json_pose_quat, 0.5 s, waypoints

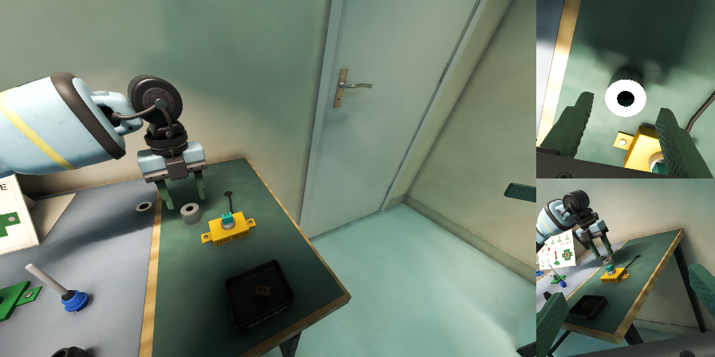R 401 -335 187, 57 82 -7, 80 -57 -19, 110. L 589 168 68, 0 1 -100, 47 -88 -1, 58. Base. Camera 267 -4 332, 83 -4 -56, -5 -100 0
{"right": {"position": [0.401, -0.335, 0.187], "rotation": [0.372, -0.677, -0.276, -0.571], "gripper": 0.110}, "left": {"position": [0.589, 0.168, 0.068], "rotation": [0.005, -0.970, -0.242, 0.001], "gripper": 0.058}, "base": [0.000, 0.000, 0.000]}

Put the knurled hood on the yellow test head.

{"left": {"position": [0.589, 0.169, 0.016], "rotation": [0.007, -0.970, -0.242, -0.001]}}
